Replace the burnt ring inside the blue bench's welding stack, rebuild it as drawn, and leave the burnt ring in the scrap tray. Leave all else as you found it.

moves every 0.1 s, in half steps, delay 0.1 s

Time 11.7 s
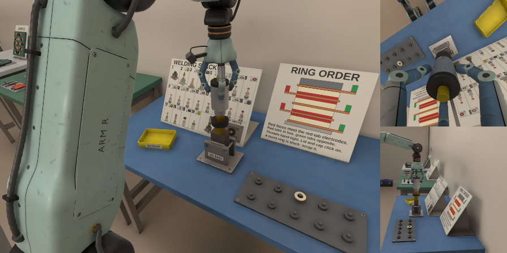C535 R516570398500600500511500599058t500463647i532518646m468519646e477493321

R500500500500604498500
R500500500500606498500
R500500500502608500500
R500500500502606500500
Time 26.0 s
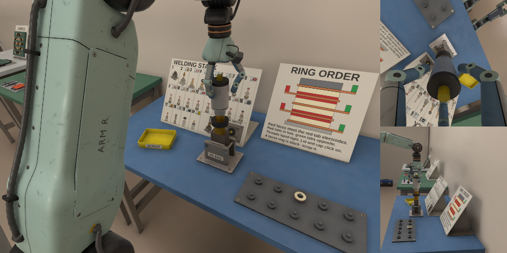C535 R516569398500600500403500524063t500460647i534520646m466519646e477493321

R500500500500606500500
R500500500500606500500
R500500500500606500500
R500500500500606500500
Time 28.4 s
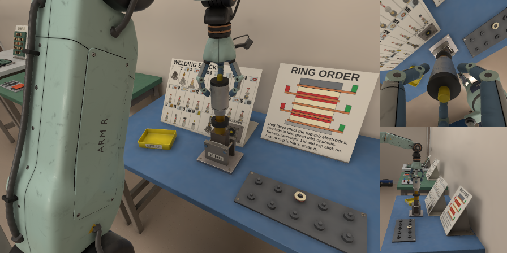C535 R516569398500600500481500402063t500460647i535520646m466519646e477493321

hold
hold
R500500500500496500500t500505500i496498500m504498500
R500500500500494500500
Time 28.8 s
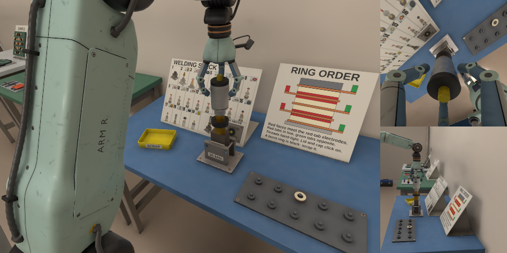C535 R516569398500600500479500402063t500460647i534520646m466519646e477493321

R500500500500494500500t500505500i496498500m504498500
R500500500500490500500t500505500i496498500m504498500
R500500500500472500500t500505500i496498500m504498500
R500500500500452500500t500505500i496498500m504498500
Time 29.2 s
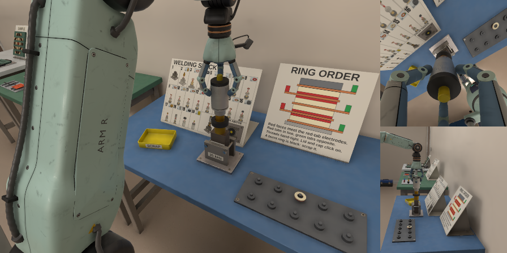C535 R516569398500600500487500401052t500467647i530517646m470517646e477493321

R500500500500426500500t500504499i496497499m505498499
R500500500500404500500t500513496i485491494m517491494
R500500500500396500500t500521491i474485487m527485487
R500500500500394500500t500524489i471483485m530483484
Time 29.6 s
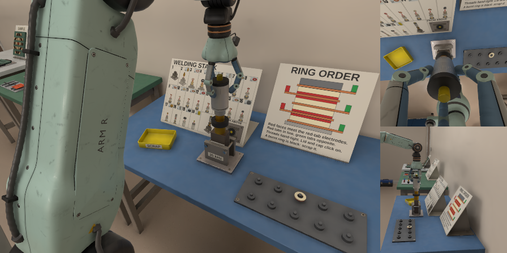C535 R516569398500600500556500417048t500469646i527516646m472516646e477493321

R500500500500396500500t500523490
R500498500500396500500i473483486
R502498500500394500500
R502498500500392500500
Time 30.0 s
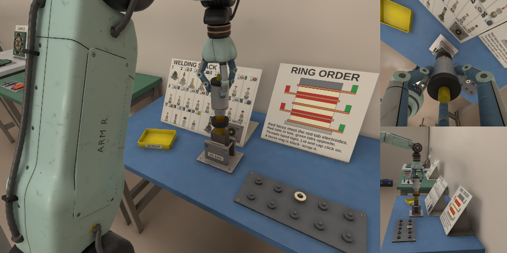C535 R515569398500600500598500483047t500470646i527516646m472516646e477493321

R502498500500394500500
R502498500500394500500
R502498500500392500500
R502498500500396500500
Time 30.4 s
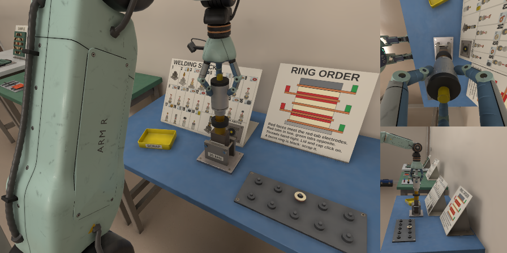C535 R515569398500600500586500551047t500469646i527516646m472516646e477493321

R502498500500394500500
R502498502500396500500
R502498502500394500500
R500498502500392500500
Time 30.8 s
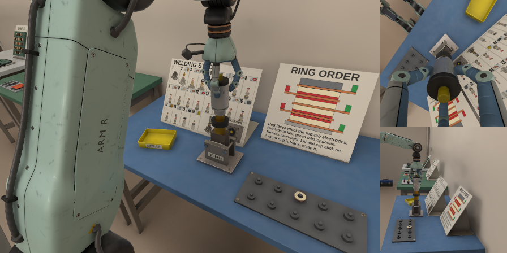C535 R516569398500600500522500597047t500469646i527515646m472516646e477493321

R500498502500394500500
R500498502500394500500
R500498502500394500500
R500498502500394500500i472485486m528483485
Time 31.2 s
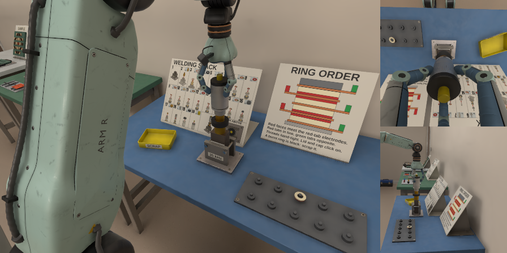C535 R516569398500600500445500584047t500469646i527515646m472516646e477493321

R500498502500392500500
R500498502500392500500
R500498500500392500500
R500496500500394500500
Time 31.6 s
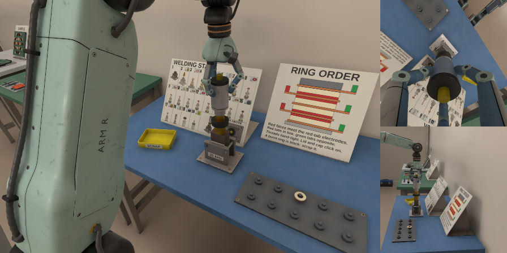C535 R516569398500600500401500517047t500469646i527516646m472516646e477493321

R500496500500396500500
R498496500500398500500
R498496500500408500500
R500498500500428500500
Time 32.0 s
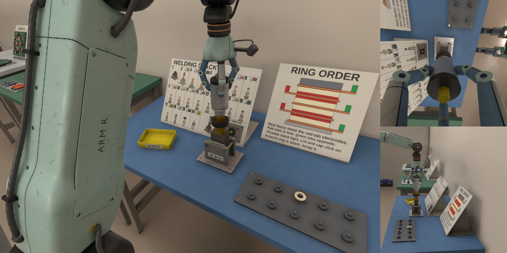C535 R515568398500600500423500436047t500469646i527516646m472516646e477493321

R500498500500460500500
hold
R500498500500498500500
hold
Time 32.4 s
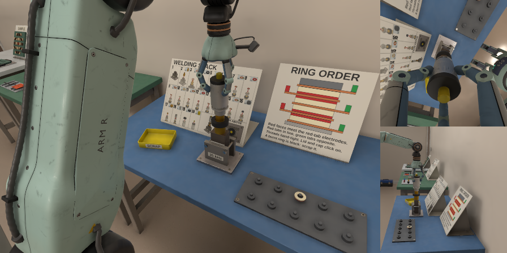C535 R516568398501600500436500424047t500469646i527516646m472516646e477493321

R500500500
Ri473484486m528482485
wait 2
R500488500
R500476500
R500466500
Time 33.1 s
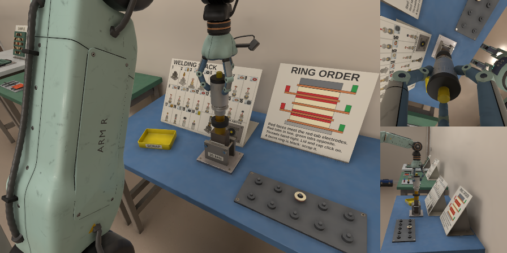C535 R516566398501600500435500424047t500469646i527516646m472516646e477493320

R500460500
R500454500
R500448500
R494438500500504500500
